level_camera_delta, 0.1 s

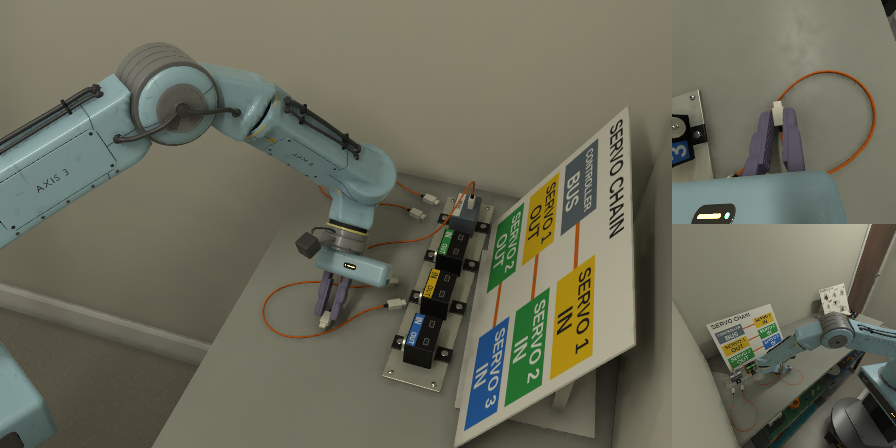R -22 829 703, -28 71 -64, -91 0 41, 12. Camera 855, -1 69 73, 100 1 0

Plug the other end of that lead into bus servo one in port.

R503470501499510473488
